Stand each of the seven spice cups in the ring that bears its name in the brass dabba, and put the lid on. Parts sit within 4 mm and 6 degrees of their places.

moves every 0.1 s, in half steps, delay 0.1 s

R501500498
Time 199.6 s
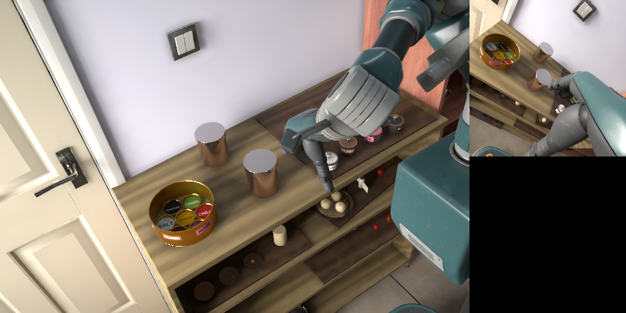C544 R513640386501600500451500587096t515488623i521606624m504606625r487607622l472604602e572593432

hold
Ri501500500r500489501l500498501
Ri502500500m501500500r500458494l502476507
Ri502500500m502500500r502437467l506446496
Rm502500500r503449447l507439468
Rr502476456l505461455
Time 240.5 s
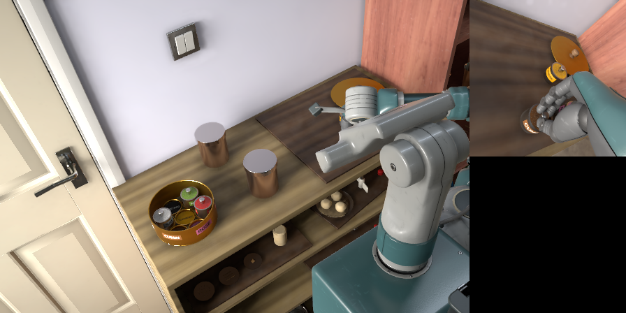C544 R550709474500600500513500599005t515535624i525554625m507557625r490540563l479539557e627659428

R497424497r500500497l500500498e498472499
R495404496
R484398491500496500500
R468406483500492500500t501508498r500501499l500501499
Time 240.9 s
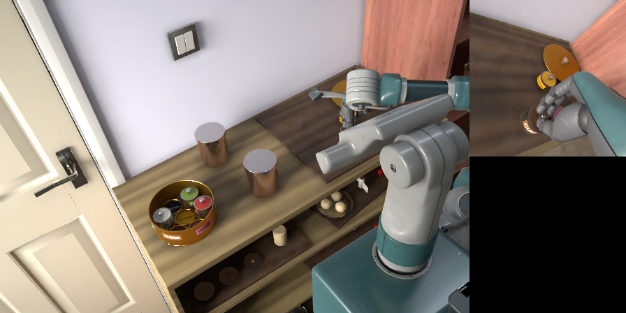C544 R550695474500600500513500599005t515535624i525553625m507557625r490540559l479539554e627654429

R443430470500490500500
R421456457500488500500
R405478448500484500500r499501499l500501499
R400492446500482500500
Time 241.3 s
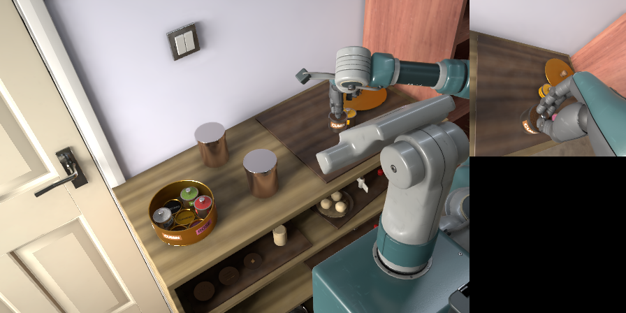C544 R539680468500600500506500600005t515535624i524553625m507557625r490541559l479540553e618648434

R400500446500480500500
R400500446500478500500
R400498446500478500500
R400498446500478500500
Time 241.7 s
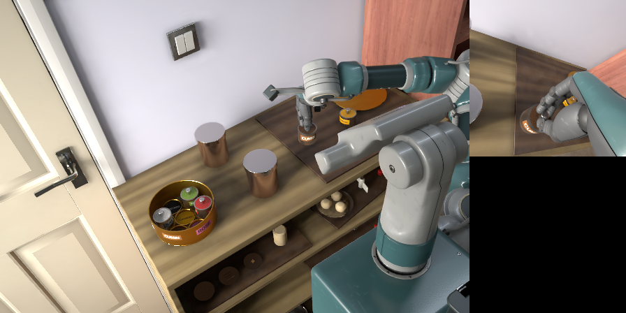C544 R518679458500600500492500600005t515535624i524553625m507557625r490541558l478541552e601645441

R399498447499476502500e416486515
R401498448499476502500e416488510
R401498446500476500500e414486505
R400500446500476500500
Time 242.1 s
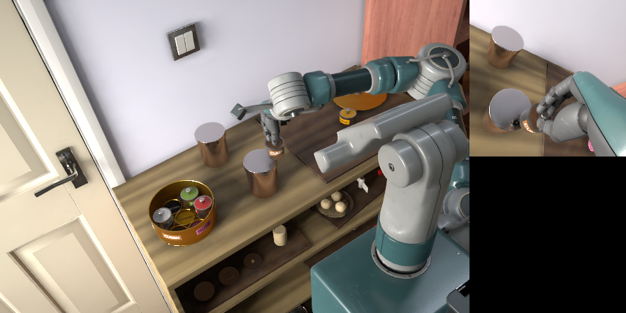C544 R497679447500600500476500597005t515535624i524553625m507557625r490541558l478541552e583642444

R400498446501476503500
R400498446501476503500
R400498446500476500500
R400498446500478500500
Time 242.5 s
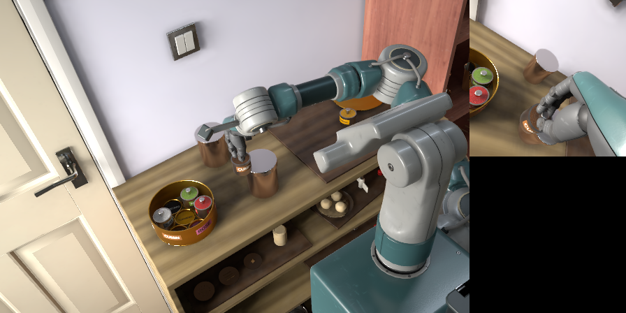C544 R476679437500600500459500591005t515535624i524553625m507557625r490541558l478541552e564640443

R400498446499480502500
R401498446501480503500
R402502449502482501500
R406510451502484501500
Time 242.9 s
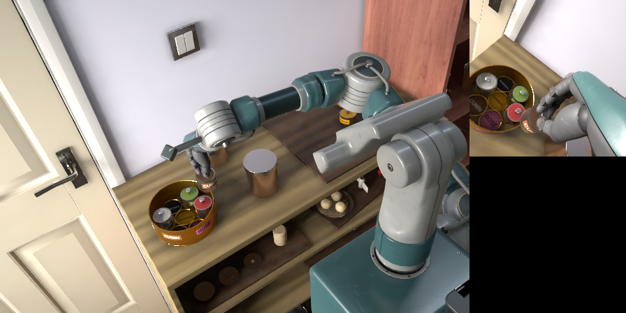C544 R455679426500600500446500584005t515535624i524553625m507557625r490541558l478541552e545639438

R419532456499486502500
R435552464499488502500
R456556476
R473546483
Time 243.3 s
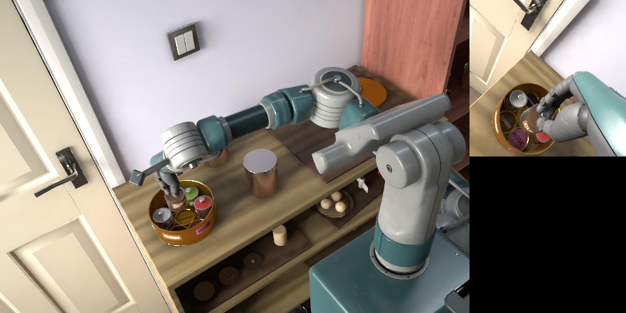C544 R438686417500600500437501578005t515535624i524553625m507557625r490541558l478541552e530642431

R489526491
hold
hold
hold
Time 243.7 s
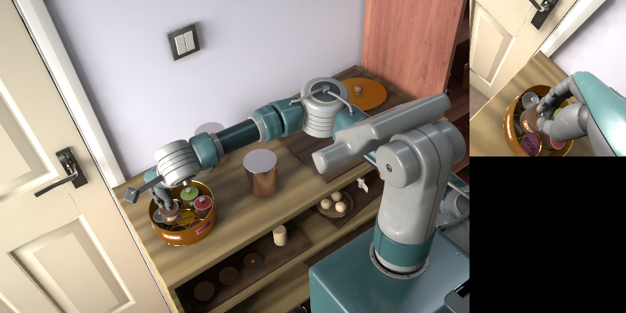C544 R434692415500600500437500577005t515535624i524553625m507557625r490541558l478541552e527645430

hold
hold
hold
R503498499
hold
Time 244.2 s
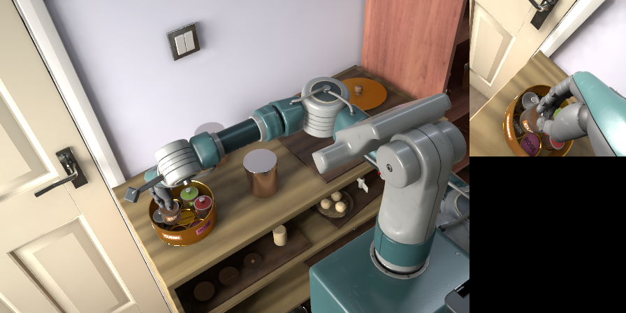C544 R434692416500600500437500578005t515535624i524553625m507557625r490541558l478541552e527645430

hold
hold
R500518496
R498540495t502509498i499497499m499495498r500501500
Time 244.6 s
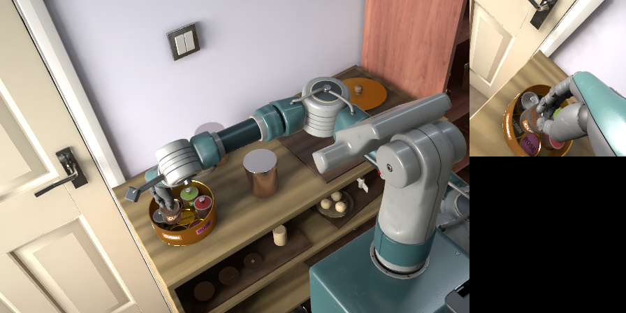C544 R434692416500600500437500578005t515535624i524553625m507557625r490541558l478541552e527645430

R498558495
R499562497
R502552496
R501536498
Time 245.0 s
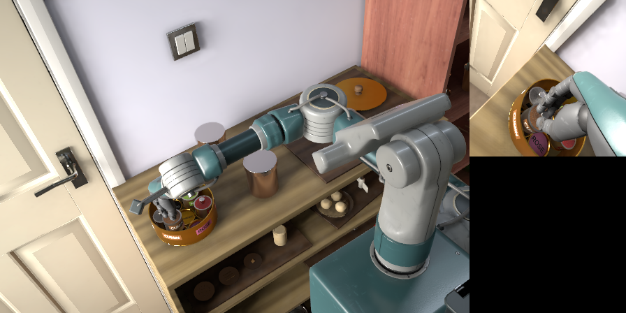C544 R434703415500600500437500578005t516536625i525554626m506557625r490542558l478541552e526651430

R501524498
R501520498
hold
R501502498
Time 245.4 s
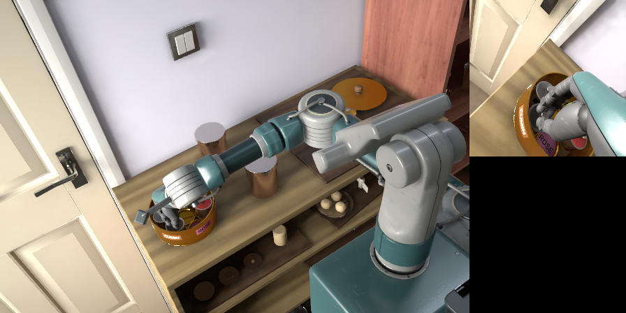C544 R434709415500600500437500578005t516536625i525554626m506557625r490542558l478541552e526654430

hold
hold
Rt500504499i499498500m500497499
Rt500499500i500499500m500499500
R501496498i500501500m500501500
